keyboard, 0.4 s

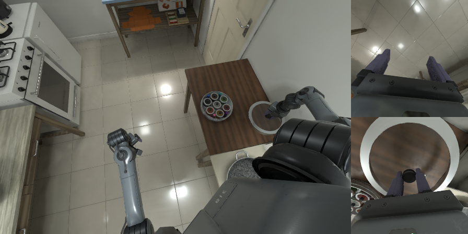R 622 867 346, 0 100 1, 70 0 -71, 33. L -241 791 130, 0 100 0, -69 0 -72, 94. Base. Camera 978, 0 93 36, 100 0 0

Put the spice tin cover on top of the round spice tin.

R> a79 r18 w28 q14 x8
